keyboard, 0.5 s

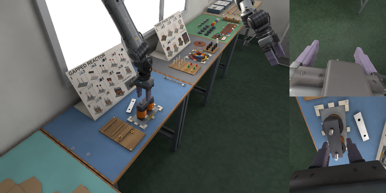R -10 664 755, 0 100 0, -84 0 55, 44. L 633 465 799, 52 71 -48, -68 0 -73, 94. Base. Camera 799, -1 66 75, 100 1 0

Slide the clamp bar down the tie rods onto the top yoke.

R> a64 f32 w49 q15 x3
